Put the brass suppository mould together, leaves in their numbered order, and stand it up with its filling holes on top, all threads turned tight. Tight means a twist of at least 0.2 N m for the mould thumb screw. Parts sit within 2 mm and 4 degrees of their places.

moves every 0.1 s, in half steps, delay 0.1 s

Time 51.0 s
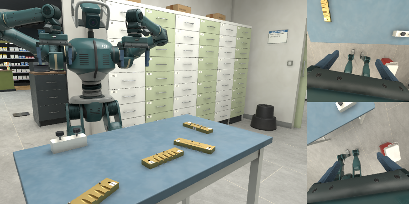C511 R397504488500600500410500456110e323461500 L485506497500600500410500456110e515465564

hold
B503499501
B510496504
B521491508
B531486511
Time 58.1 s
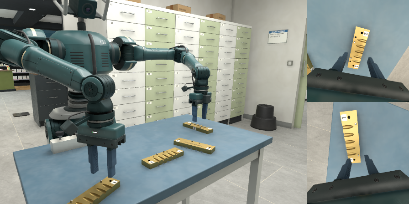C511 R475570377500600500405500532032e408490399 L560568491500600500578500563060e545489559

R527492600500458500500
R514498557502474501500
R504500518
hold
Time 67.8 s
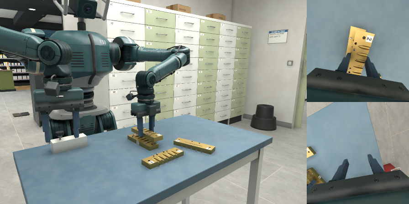C511 R446550381500600500412500452058e375477394 L497572447500600500578500562042e537494504

L490512497
L498514501
L500512500
hold
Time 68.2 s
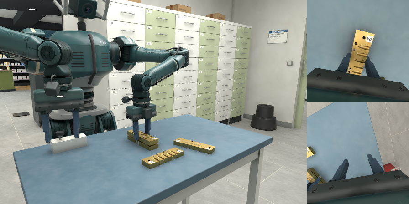C511 R446550381500600500412500452058e375477394 L495575447500600500578500562042e537496503

L500502500
hold
hold
L500496500
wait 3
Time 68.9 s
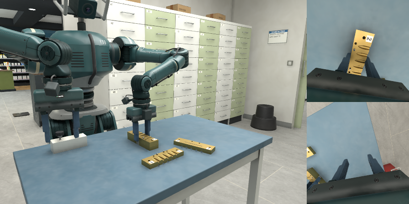C511 R446550381500600500412500452058e375477394 L495575447500600500578500562042e537496503

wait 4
L500500500500500500516
hold
hold
hold
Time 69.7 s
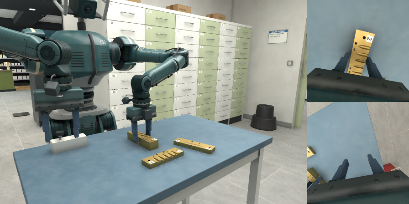C511 R446550381500600500412500452058e375477394 L495575446500600500578500562056e537496503

L499496502
L499482502
L502464494500504500500
L513454474500522500500
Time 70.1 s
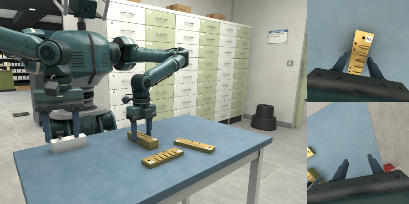C511 R446550381500600500412500452058e375477394 L495572447500600500579500562058e537494504

L524456455500542500503
L531472438502566501500
L533490430502584501500
L533498430500592500500
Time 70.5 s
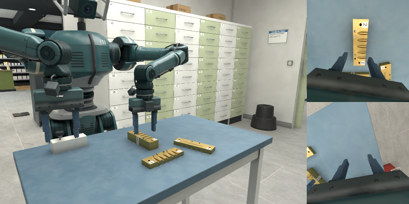C511 R446550381500600500412500452058e375477394 L500565436500600501595500530061e534492498

L534500433498592499500
L534502434500592500500
L531504436500592500500
L531510438498584499500
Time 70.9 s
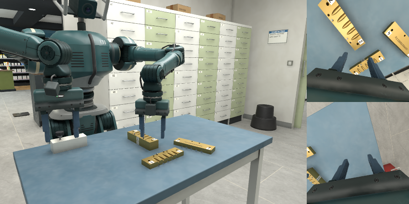C511 R446550381500600500412500452058e375477395 L507566422500600501594501465061e527494490

L527518443498574499500
L522522456498552499500
L514518471498532499500
L508512484
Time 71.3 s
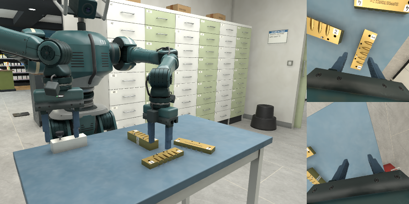C511 R446550381500600500412500452058e375477394 L513569411500600500568501427061e520498483

L504506493501506498500
hold
hold
hold
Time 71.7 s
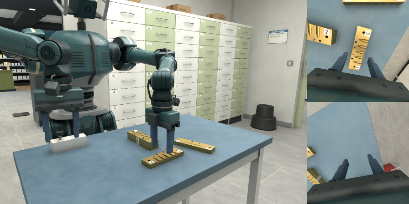C511 R446550381500600500412500452058e375477394 L513570410500600501564500423061e519498482

L505512503500502500500
L511524507500504500500
L513534507
L509534504
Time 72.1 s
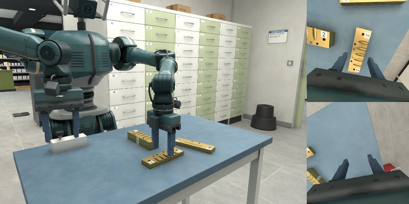C511 R446550381500600500412500452058e375477394 L515574411500600501563500422061e519500483

L503532503
L500524500498500499469
L500514500
hold
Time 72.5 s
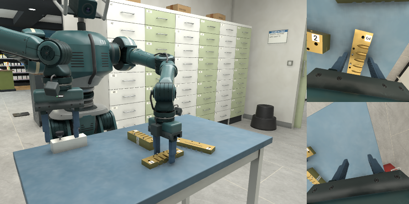C511 R446550381500600500412500452058e375477394 L516580411500600500563500422052e518503483

hold
hold
L502500499
L502496499500500500500
L502476499
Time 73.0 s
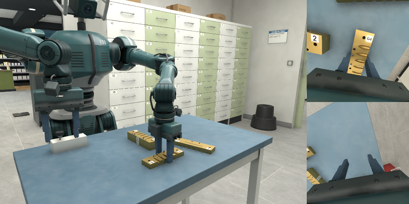C511 R446550381500600500412500452058e375477394 L516580412500600500563500422042e518503483

L498452501500498500500
L484434512498486499500
L472432528500470500500
L463454538500450500500
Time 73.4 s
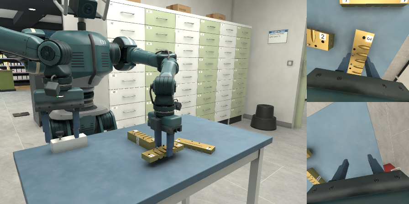C511 R446550381500600500412500452058e375477394 L514571413501600500568500427042e523497486

L458480541500434500500e525476523
L456496542500428500500e521486522
L459496539499426502500e518490519
L463496538499426502500e516492519
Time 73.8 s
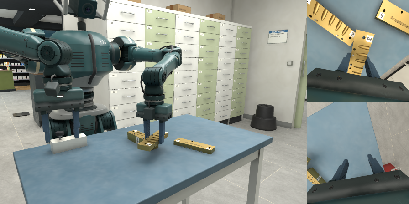C511 R446550381500600500412500452058e375477394 L505567422501600500594499466042e528494491

L464494536500426500500e512492516
L461496537500426500500e511494513
L459496539500426500500e510492511
L459494539500430500500
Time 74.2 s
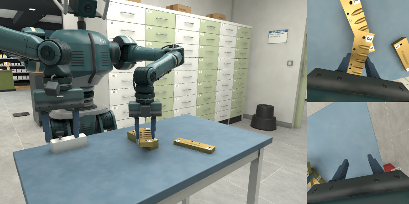C511 R446550381500600500412500452058e375476394 L498567429500600500599500513042e530493493

L461494539500436500500
L464496536500450500500
L472496528500466500500
L483496516502482501500
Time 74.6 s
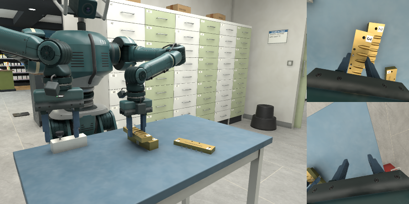C511 R446550381500600500412500452058e375477394 L489567437500600500582500557042e532492495

L494496507502492501500
hold
hold
L498496501
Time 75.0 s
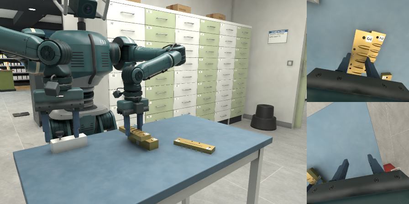C511 R446550381500600500412500452058e375477394 L488567439500600501579499562042e532492495

hold
hold
L500494500
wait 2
L516496517
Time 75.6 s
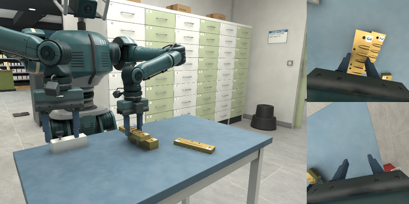C511 R446550381500600500412500452058e375477394 L488567439500600501579499562042e532492495

L533498533
L537500539
L531502533
L518506517
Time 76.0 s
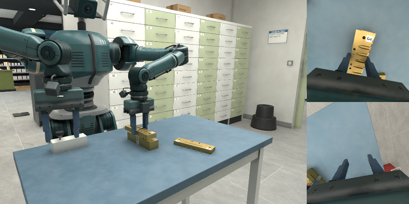C511 R446550381500600500412500452058e375477394 L494568446500600500579500562042e537492503

L506512508
L499514502
L498514499
hold
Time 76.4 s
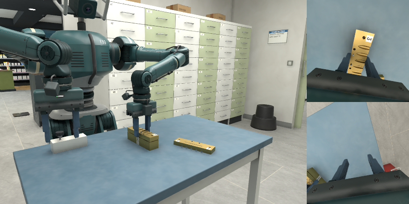C511 R446550381500600500412500452058e375477394 L495571446500600501579500562042e537494504

hold
hold
L500496500500500500500
hold
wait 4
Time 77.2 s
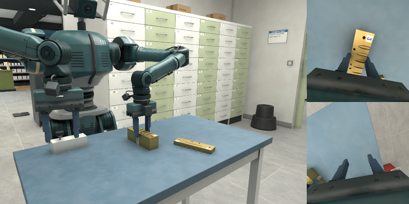C511 R446550381500600500412500452058e375477394 L495571446500600501579500562042e537494504

hold
hold
L500500500500500500516
hold
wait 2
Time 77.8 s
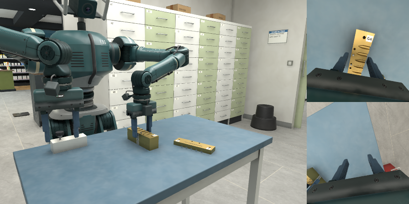C511 R446550381500600500412500452058e375477394 L495571446500600500579500562058e537494504

L499496502
L499480502
L509462498
L537454491500496500500
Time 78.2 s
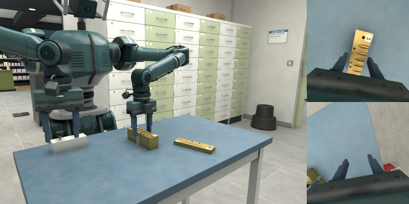C511 R446550381500600500412500452058e375477394 L496567446500600500579500562058e537492504

L571458484500490500503
L599474477500484500500
L615494473500480500500
L621510472500476500500
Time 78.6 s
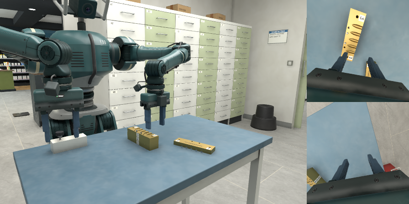C511 R446550381500600500412500452058e375477394 L515561442500600500572500569061e540490509

L617522473500476500500
L606532476498480499500
L593534477499484498500
L566528484501490498500
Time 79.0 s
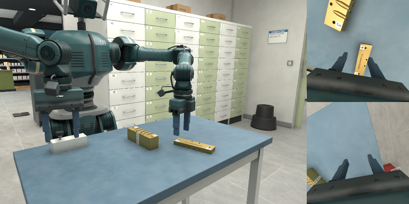C511 R446550381500600500412500452058e375477394 L537567437500600500561500580061e539494509

L540520488498494499500
L519512492498498499500
L507504496
hold
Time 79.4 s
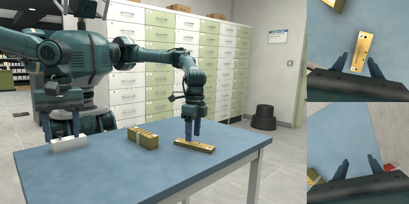C511 R446550381500600500412500452058e375477394 L543570435500600500559500581061e538496507

L500500500
hold
hold
L505520505
L510538511500502500500
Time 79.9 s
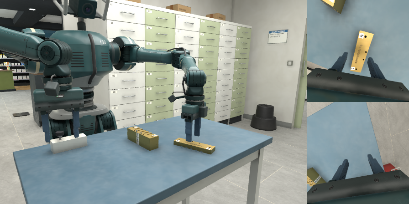C511 R446550381500600500412500452058e375477394 L543571435500600500559500581061e539496507

L508546510
L503540503500500500469
L500526500
L500510500
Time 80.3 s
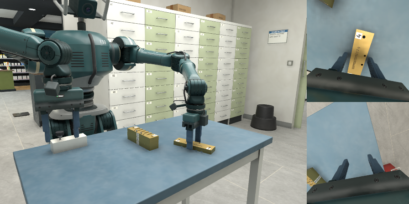C511 R446550381500600500412500452058e375477394 L544579437500600500559500581052e538501507

hold
hold
hold
L500496500
L495476503
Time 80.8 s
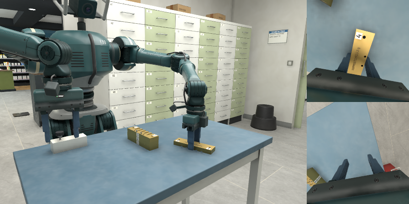C511 R446550381500600500412500452058e375477394 L544580437500600500559500581042e538501507

L491452504500506500500
L482440506498530499500
L473446509500556500500e510464517
L470458513500572500500
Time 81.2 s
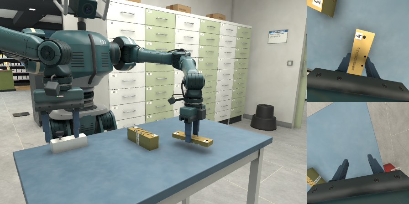C511 R446550381500600500412500452058e375477394 L541571438500600500574500567042e540495510

L470466513500576500500
L470476513500576500500
L470478511500574500500
L472480511500576500500
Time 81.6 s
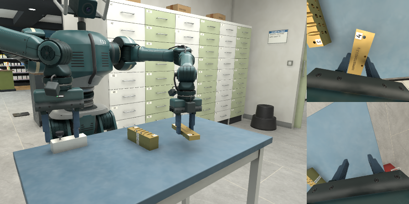C511 R446550381500600500412500452058e375477394 L535566441500600500597500524042e541493512

L472484511500576500500
L472486511500576500500
L472488511502574501500
L475490510500574500500
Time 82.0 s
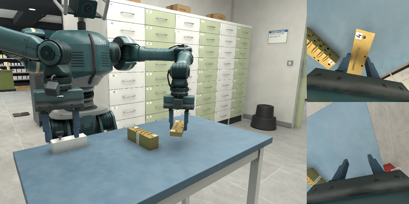C511 R446550381500600500412500452058e375477394 L529564443500600500593500463042e542491514

L472492511500576500500e501490502
L472494511500574500500e501490502
L472494511500574500500e501492498
L472496511500574500500
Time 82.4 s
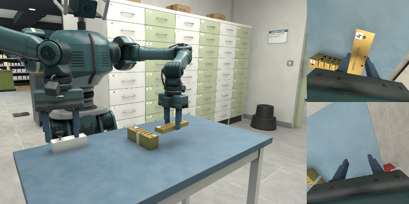C511 R446550381500600500412500452058e375477394 L523563446500600500559500419042e542490515

L472494511500574500500
L470494513502576501500
L470496513502576501500
L468496512500576500500
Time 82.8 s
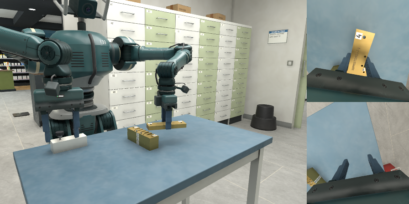C511 R446550381500600500412500452058e375477394 L517563448500600500509501400042e542490515

L468496512500576500500
L467494514500574500500
L465496516500576500500e499494496
L463496515500572500500e497492497
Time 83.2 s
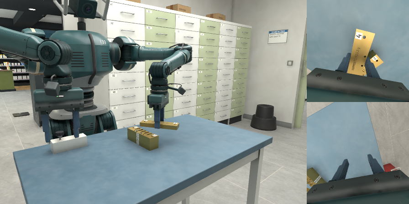C511 R446550381500600500412500452058e375477394 L510563451500600500454500411042e542490515

L461494514500566500500e498494493
L467494514502552501500e497496495
L477496510502536501500e499498496
L486496507500518500500e499496498
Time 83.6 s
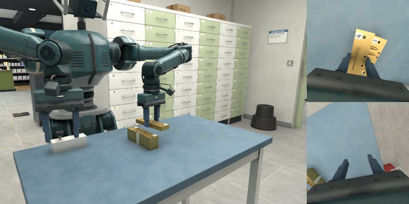C511 R446550381500600500412500452058e375477394 L504563453500600501426500433042e542489514

L493494502500508500500
L498494501
hold
L498496499498500499500
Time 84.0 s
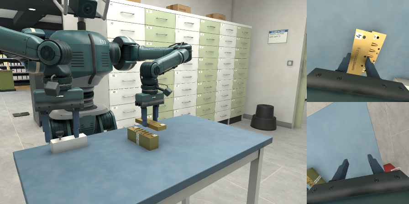C511 R446550381500600500412500452058e375477394 L503563454500600501422500438042e542489514

hold
hold
hold
L484496483
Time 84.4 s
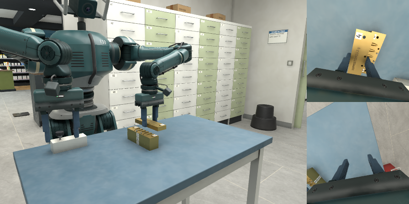C511 R446550381500600500412500452058e375477394 L503563454500600500422500438042e542489514

L469496469
L460498463
L467502468
L480508482
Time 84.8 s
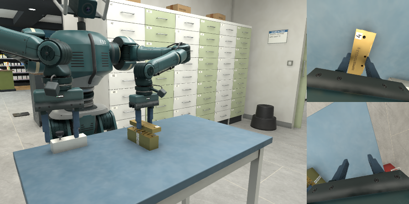C511 R446550381500600500412500452058e375477394 L496564447500600500422500438042e538490505

L493512494
L498514499
L500512500
hold
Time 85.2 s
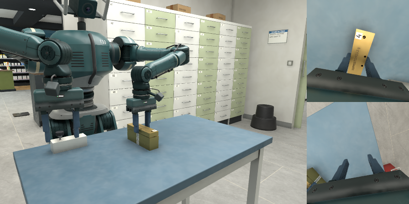C511 R446550381500600500412500452058e375477394 L495567446500600500422500438042e537492504

hold
hold
L500496500
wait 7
L500500500500500500516
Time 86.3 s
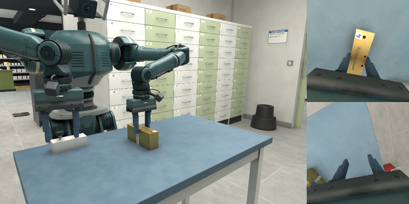C511 R446550381500600500412500452058e375477394 L495567446500600500422500438042e537492504

hold
hold
hold
L499496502
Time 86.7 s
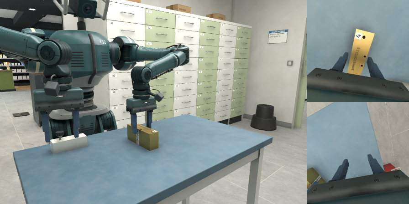C511 R446550381500600500412500452058e375477394 L495567446500600500422500438058e537492504

L498478501
L486460498500494500487
L450458493500472500500
L412468487500446500500
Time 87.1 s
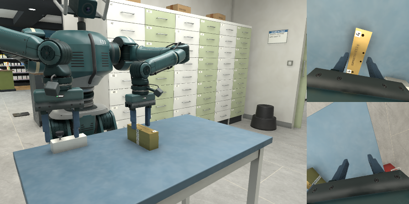C511 R446550381500600500412500452058e375477394 L493562446500600500424500435050e537490504

L391480483500420500500
L387490482500404500500
L391498483500396500500
L394498484500396500500
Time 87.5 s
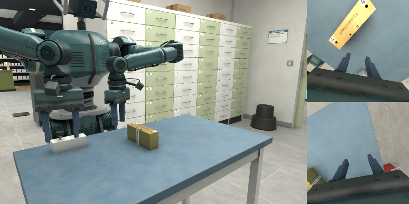C511 R446550381500600500412500452058e375477394 L468558442500600500483500401045e525490487

L394496484498396499500e431504438
L393496484498398501500e425500441
L391498483498406501500
L398498485498420501500
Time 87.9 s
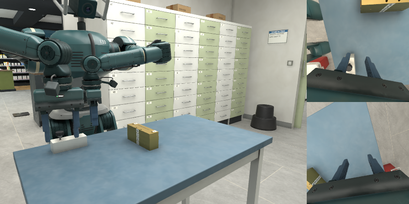C511 R446550381500600500412500452058e375477394 L446557439500600500552500415045e509490475

L422498490500444500500
L450498493500468500500
L474498495
L490498497498496501500
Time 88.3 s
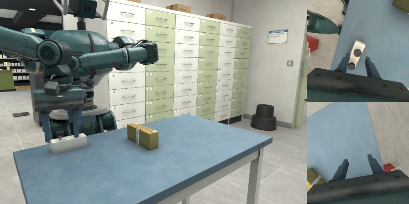C511 R446550381500600500412500452058e375477394 L433557437500600501574500433045e499491470

hold
L500500500500500500500
hold
hold
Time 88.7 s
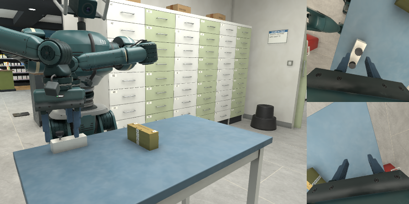C511 R446550381500600500412500452058e375477394 L433557437500600500574500433045e499491470

L502504501
L507518504
L510534509
L509542506
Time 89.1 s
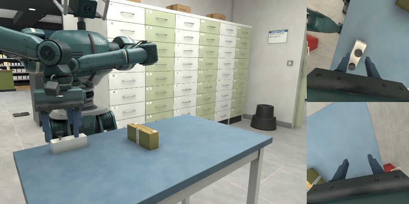C511 R446550381500600500412500452058e375477394 L434560438500600500574500433045e500493470

L505538503500500500470
L502524501
hold
hold
